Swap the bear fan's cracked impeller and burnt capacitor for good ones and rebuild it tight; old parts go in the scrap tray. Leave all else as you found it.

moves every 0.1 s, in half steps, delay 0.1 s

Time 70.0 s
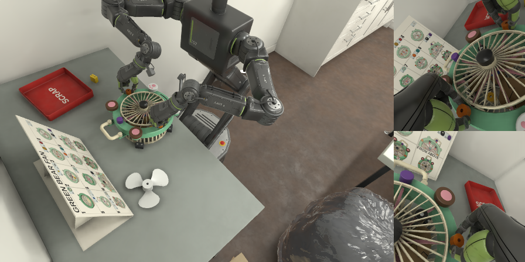C552 R450707455500600499406500467007t515532624i515565625m507544571r490541563l479539557e427650524 L487707413500600500598500520008t515471624i516438626m506457572r490460563l479461558e586669409

R498494504499408498500t501517494m500500497r500500497e468500580 L500492503500408500500i502517494m500500497
R499494506499406498500m500500497r500500497l500500498 L500492503500406500500m500500497r500500497l500500498
R501494504499404498500m500500497r500500497l500501498 L500492503500404500500m500500497r500499497l500500498
R500494503498418497500 L500492503500416500500
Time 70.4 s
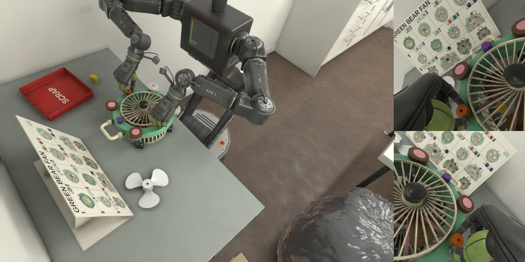C552 R449706456500600501447501415007t517532624i515565625m507544568r490540560l479539554e420651539 L487707413500600500564500577008t513470624i516438626m507456568r490460560l479460554e578668409

R500492503496452498500t499517494m500500497r500501498l500501498e492504536 L500492503499452498500t504481494m500500497r500499497l500499498
L500492503499484498500
hold
R503494500m500501498r499501499l500501499 Lt506481494m500499498r500499499l500499499
